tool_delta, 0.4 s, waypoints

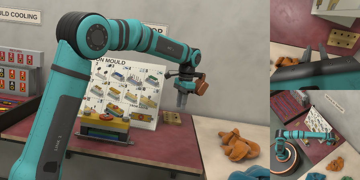R 247 318 1063, -1 100 -1, -32 0 95, 26. Base. Camera 444, 3 24 97, 99 -11 0

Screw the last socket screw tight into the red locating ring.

R459576531500499417500 B500500500
